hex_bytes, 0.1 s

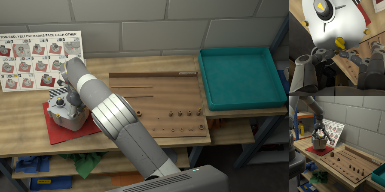R -218 1274 752, 0 100 1, 51 -1 86, 11, tips 0 -18 157, 30 108 170, 0 16 160, -30 108 170. Base. Camera 1441, 4 84 54, 100 -4 0

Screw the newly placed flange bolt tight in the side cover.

7FF8038087FE7FC6E3ECA8008008008008347D98008008008008347D8800800800
